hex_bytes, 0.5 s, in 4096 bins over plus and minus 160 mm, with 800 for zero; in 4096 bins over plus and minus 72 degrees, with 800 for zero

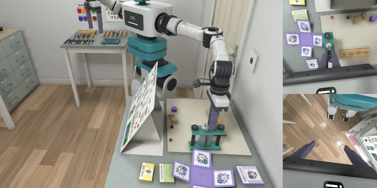R -298 373 1334, 0 100 0, 61 0 -80, 128. L 278 601 671, 0 100 0, 2 0 100, 12. Base. Camera 1539, -2 55 84, 100 3 0

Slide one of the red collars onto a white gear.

80080080080080080000080D7FB7B1800800800D15800800800
